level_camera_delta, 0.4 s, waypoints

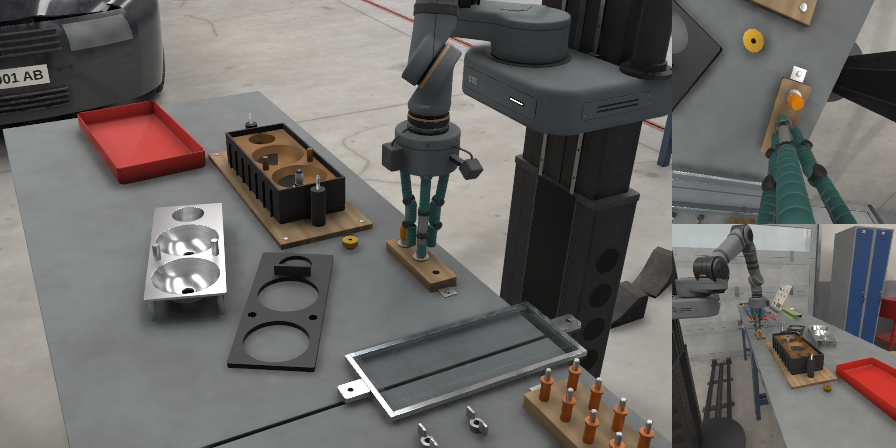R 138 618 1067, 0 100 -1, 8 1 100, 23. Base. Camera 667, 0 48 88, 100 0 0

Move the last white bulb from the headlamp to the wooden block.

R500494500500500500503 B500500500
